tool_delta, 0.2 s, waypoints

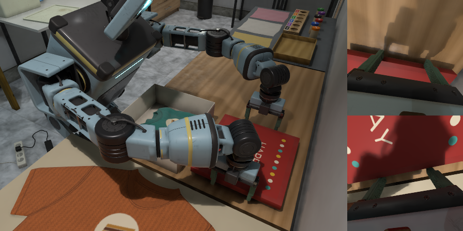R 168 653 454, 0 100 1, 87 1 -49, 100. L 331 654 739, -1 100 -2, 87 0 -49, 100. Base. Camera 683, 0 64 77, 100 0 0

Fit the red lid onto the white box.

R506500487500502500499 L494499487500498500499 B500500500
